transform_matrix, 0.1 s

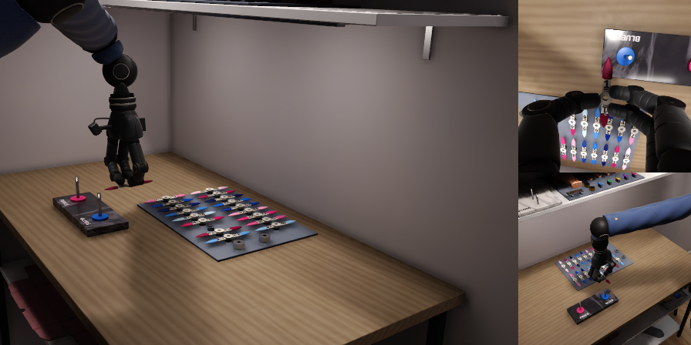R 738 -237 105, 0 -9 -100, 8 99 -9, 10, tips 0 -17 159, 15 15 160, -15 15 160. Base. Camera 81 -1385 534, 65 70 -29, 74 -67 3
matrix: -0.997 0.077 0.004 0.738 0.076 0.993 -0.093 -0.237 -0.011 -0.092 -0.996 0.105; gripper: 0.010; thumb: 0.000 -0.017 0.159; index: 0.015 0.015 0.160; middle: -0.015 0.015 0.160
base: 0.000 0.000 0.000

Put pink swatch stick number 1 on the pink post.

matrix: -0.997 0.077 -0.006 0.732 0.077 0.993 -0.089 -0.230 -0.001 -0.089 -0.996 0.108; gripper: 0.000; thumb: 0.000 -0.012 0.156; index: 0.015 0.010 0.158; middle: -0.015 0.010 0.158
